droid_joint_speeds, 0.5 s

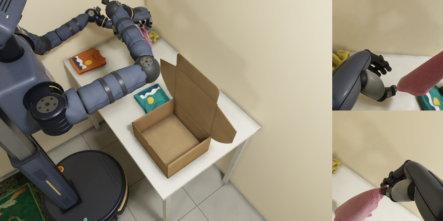R joints 91 6 -82 89 41 -82 77, 599 112 1160, 25 9 -96, 96 13 26, 0, tips 16 41 125, 23 53 126, 4 50 126, -13 47 122, -28 49 109. L joints 20 38 -3 79 93 -61 6, 590 292 973, 1 -85 -53, -100 -1 -1, 35, tips 15 -22 124, 21 -71 125, 4 -72 125, -13 -72 122, -27 -74 109. Torso joints 767. Base. Camera 79 -804 1933, 34 48 -81, 81 -58 0

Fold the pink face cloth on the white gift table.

[0.11, -0.18, -0.11, -0.16, -0.01, -0.28, -0.06, 1.00, 0.000, 0.000, 0.000, 0.000, 0.000, 0.000, 0.000, 0.000, 0.000, 0.000, 0.000, 0.000, 0.000, 0.000, 0.000, 0.00, 0.00, 0.00, 0.00, 0.00, 0.00, 0.00, 0.64, 0.000, 0.000, 0.000, 0.000, 0.000, 0.000, 0.000, 0.000, 0.000, 0.000, 0.000, 0.000, 0.000, 0.000, 0.000, 0.000, 0.000, 0.000, 0.000]
